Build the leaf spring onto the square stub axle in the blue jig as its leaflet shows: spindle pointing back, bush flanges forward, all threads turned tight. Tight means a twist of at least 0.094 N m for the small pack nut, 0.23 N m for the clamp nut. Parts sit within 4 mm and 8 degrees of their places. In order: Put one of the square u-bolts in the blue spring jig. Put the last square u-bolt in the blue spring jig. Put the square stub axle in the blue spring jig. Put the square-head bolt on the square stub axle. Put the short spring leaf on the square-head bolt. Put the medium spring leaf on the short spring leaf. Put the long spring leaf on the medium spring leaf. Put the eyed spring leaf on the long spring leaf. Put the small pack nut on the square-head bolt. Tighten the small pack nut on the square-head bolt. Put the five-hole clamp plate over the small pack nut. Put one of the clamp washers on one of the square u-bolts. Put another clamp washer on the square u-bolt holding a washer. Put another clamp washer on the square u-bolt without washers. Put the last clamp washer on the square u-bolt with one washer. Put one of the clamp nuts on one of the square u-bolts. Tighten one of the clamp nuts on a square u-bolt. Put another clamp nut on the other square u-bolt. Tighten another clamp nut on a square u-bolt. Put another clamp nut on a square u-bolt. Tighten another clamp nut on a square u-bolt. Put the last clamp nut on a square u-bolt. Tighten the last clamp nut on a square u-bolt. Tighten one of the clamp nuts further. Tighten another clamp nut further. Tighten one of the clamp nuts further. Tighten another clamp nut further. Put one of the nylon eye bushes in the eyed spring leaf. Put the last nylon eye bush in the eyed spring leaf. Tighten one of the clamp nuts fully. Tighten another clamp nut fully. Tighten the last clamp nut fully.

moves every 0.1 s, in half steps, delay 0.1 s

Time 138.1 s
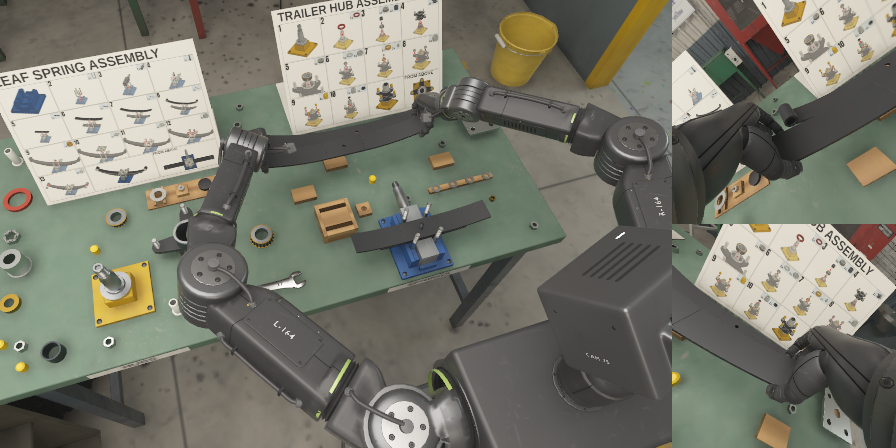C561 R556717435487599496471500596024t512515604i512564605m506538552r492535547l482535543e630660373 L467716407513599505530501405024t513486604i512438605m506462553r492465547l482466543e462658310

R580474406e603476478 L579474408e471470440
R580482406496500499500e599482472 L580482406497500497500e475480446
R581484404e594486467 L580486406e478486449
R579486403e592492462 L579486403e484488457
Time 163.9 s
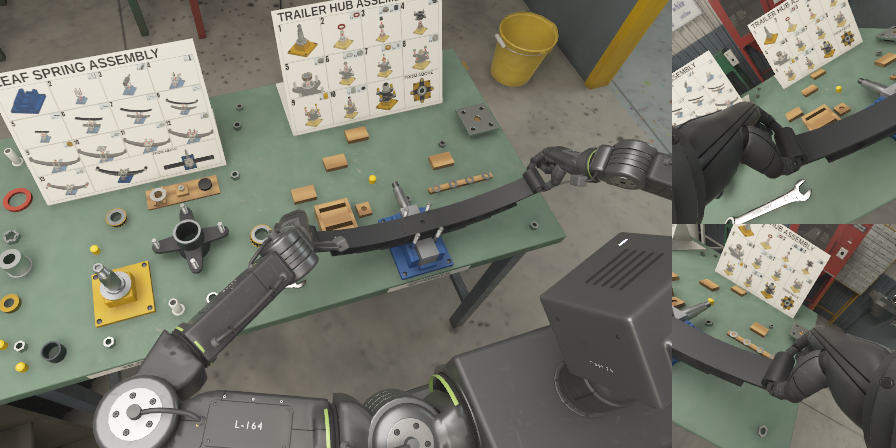C561 R611708392475597494470498595016t513518604i514557604m506538552r492536547l482535543e693660331 L494708355525596510530502405017t514482604i513442605m506462553r492464547l482465543e447656266

R503494497
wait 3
R501502496 L501504498
R501510496 L501512496
R501516496 L499516496
R501518496t501514497i501488497 L499518496t500486497i501512497
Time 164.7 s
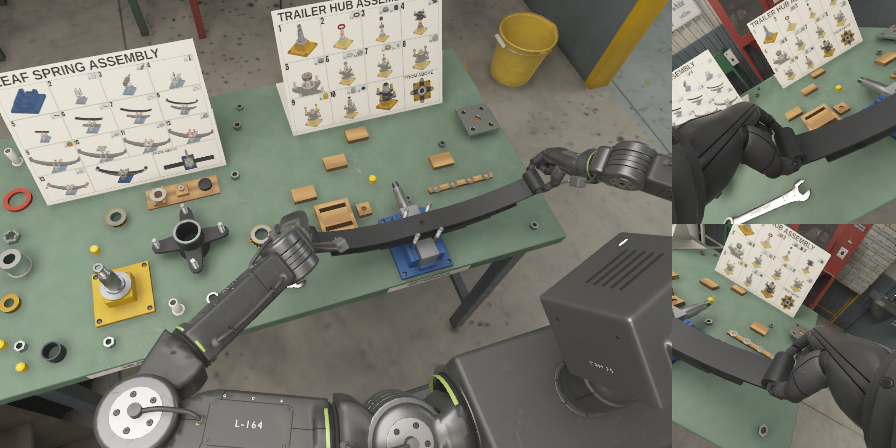C561 R612709392475597494470498595016t513518604i514557604m506538552r492536547l482535543e693660331 L494709355525596510530502405017t514482604i513442605m506462553r492464547l482465543e447657266

R501512496t500505499i500496499 L501512496t500495499i500504499
Rt500499500i500501500 Lt500501500i500499500
R501500498t500499500
Rt500498500i500501500 Lt500502500i500499500
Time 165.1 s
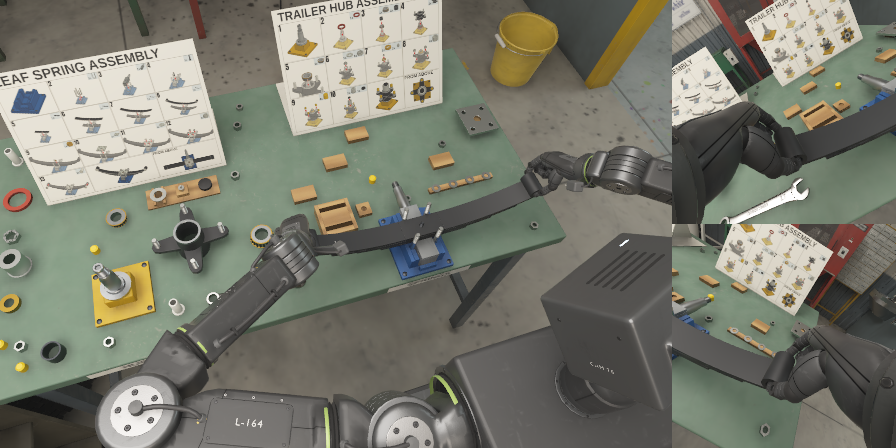C561 R612712392475597495470498595018t514518604i513559605m506538552r492536547l482535543e693661331 L494712355525596510530502405018t514482604i513441605m506462553r492464547l482465543e447657267

Rt500498500i500501500 Lt500502500i500499500
Rt500494500i500506500m500499502r500499501l500500501 L499500497t500506500i500494500m500500501r500501501l500501501
Rt499487500i500514500m500499505r500500503l500499503 Lt500512500i500486500m500501505r500500503
Rt499490500m500498506r500499504 Lt499510500i499487500m500501506r500501503l500502504
Ri499508500m500499506l501499504 Li499492500m500501506r500502504
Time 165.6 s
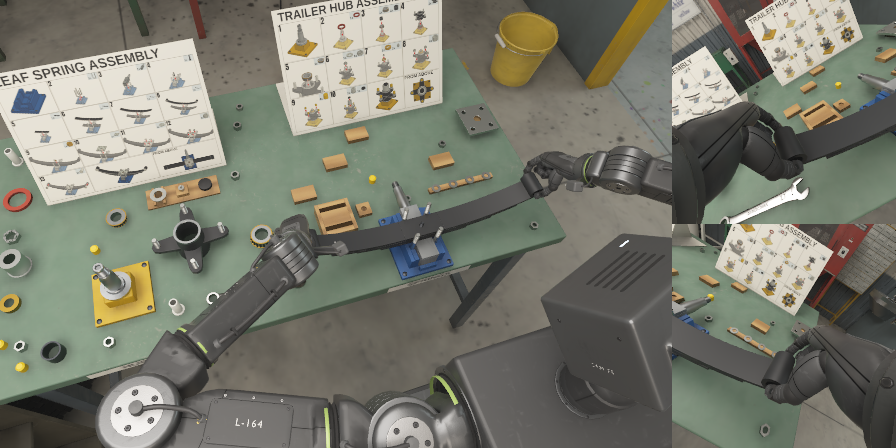C561 R612712392475597494470498595027t513511604i513566605m506537554r492536548l482535544e693661331 L494712355525596510530502405027t514489604i513434605m506463554r492464548l482466543e447657267

Rm500500505r500498504l500500503 Lm500500505r500502505
Rr500499504 Ll500500504
Rm499500502r500498503 Lr500500503
Rr500500502l500500501
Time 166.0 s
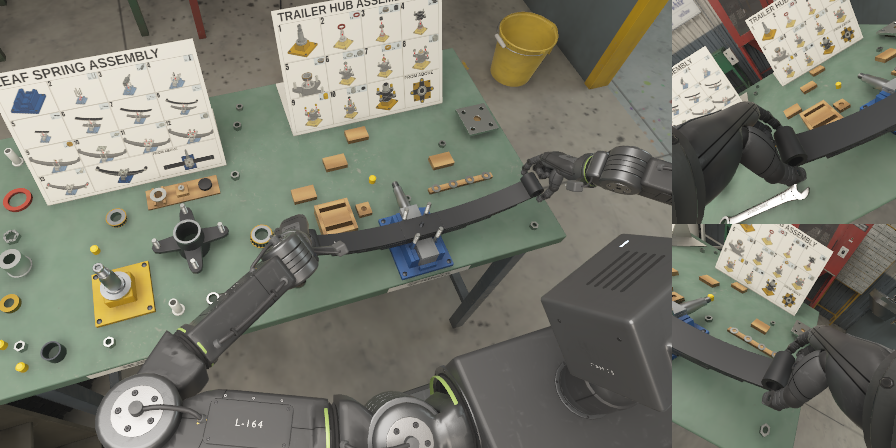C561 R612712392475597494470498595037t512505604i513574605m506536560r492534552l482534548e693661331 L493712355525596510530502405038t513495604i512426605m506464561r492466553l482467547e447657267

Rm500500501l501499502 Lr500500501
Rm500500501
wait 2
R501486498
R501472498
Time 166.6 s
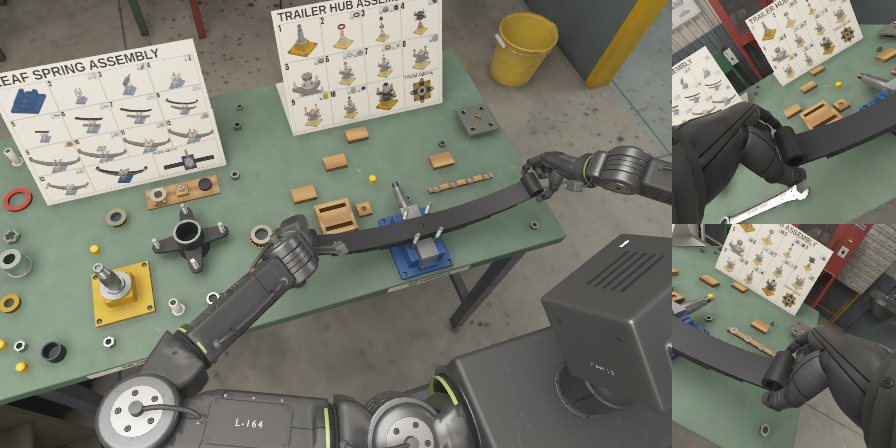C561 R612712392475597494470498595038t513505604i512574605m505536562r492534555l482533550e693661331 L494712355525596510530502405038t513495604i512426605m506463562r492466555l482467550e447657267

R501460498
R501458498
R501468498
hold
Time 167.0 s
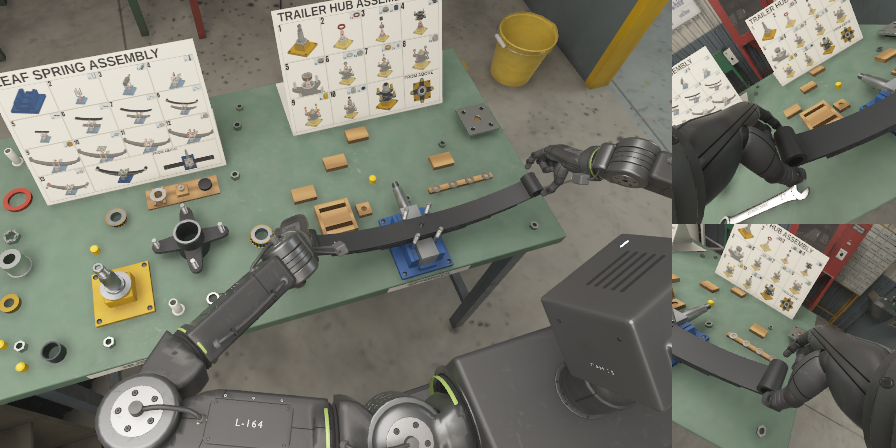C561 R612706392475597495470497595037t513505604i512574605m505536562r492534555l482533550e693660330 L494712355525596510530502405038t513495604i512426605m506463562r492466555l482467550e447657267

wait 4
Rt500500501i500501501
Rt500497501i500504501
Rt500491500i500510500
Rt500487499i500512499
Rt500488498i500511498
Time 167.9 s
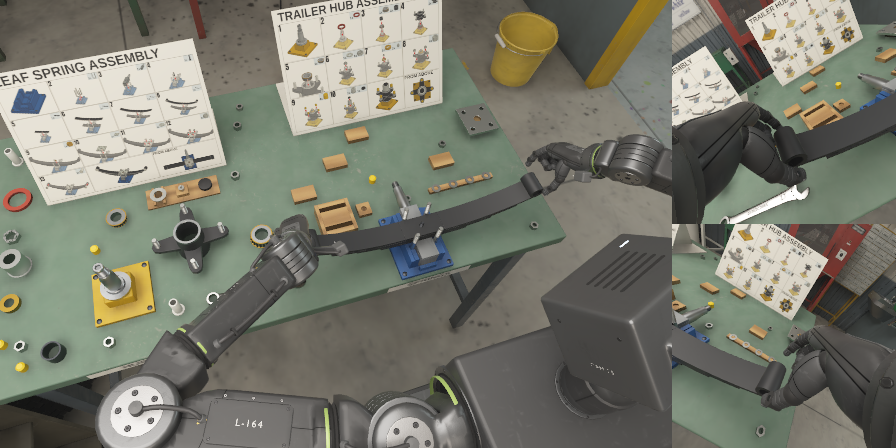C561 R612704392475597494470498595041t512503605i512577606m505536562r492534555l482533550e693660330 L494712355525596510530502405038t513495604i512426605m506463562r492466555l482467550e447657267

hold
hold
hold
hold
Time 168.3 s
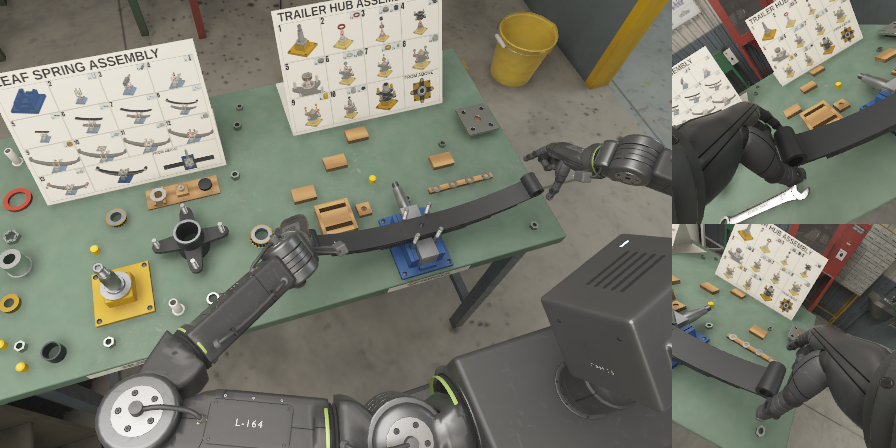C561 R612704392475597494470498595060t512490603i512589604m505536562r492534555l482533550e693660330 L494712355525596510530502405038t513495604i512426605m506463562r492466555l482467550e447657267

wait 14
L495478496
L485456493501502503500
L473438487500512508500
L459434483498524514500
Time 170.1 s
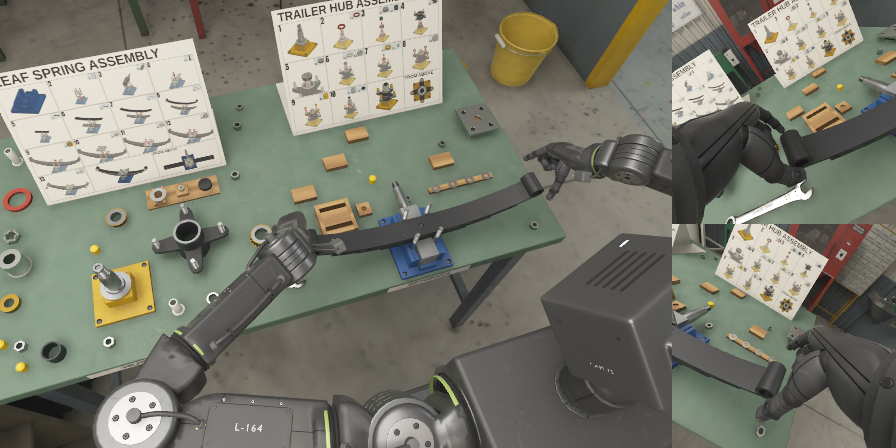C561 R612704392475597494470498595060t512490603i512589604m505536562r492534555l482533550e693660330 L492707355524597510529502404038t513495604i512426605m506463562r492466555l482467550e447657265

L450438480496534520500
L446444479497538524500
L443448476497538524500
L443452476497538524500
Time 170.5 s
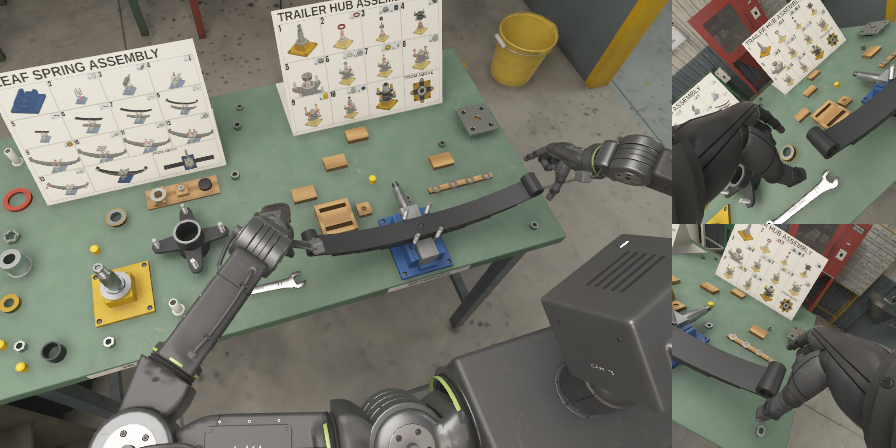C561 R612704392475597494470498595060t512490603i512589604m505536562r492534555l482533550e693660330 L483697351513599504509503400038t513495604i512426605m506463562r492466555l482467550e448656258

L446458477495536522500
L456464480496530518500
L473476487496520511500
hold
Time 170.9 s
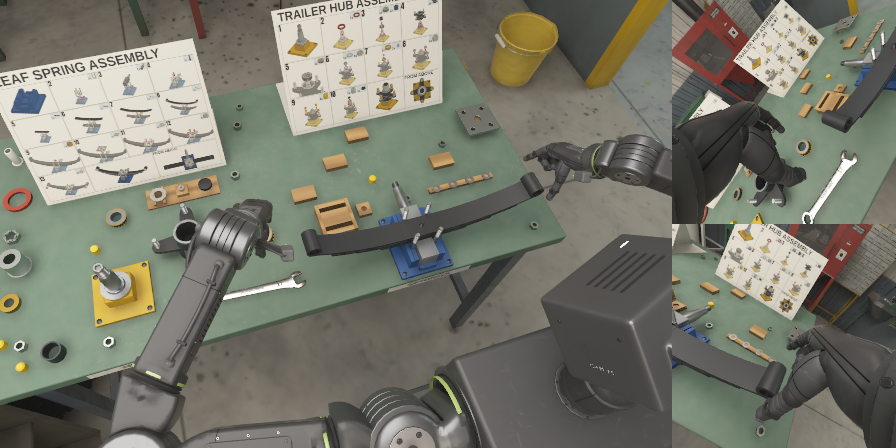C561 R612704392475597494470498595060t512490603i512589604m505536562r492534555l482533550e693660330 L473690348502600501489501401038t513495604i512426605m506463562r492466555l482467550e448657254

hold
hold
hold
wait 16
R501484498
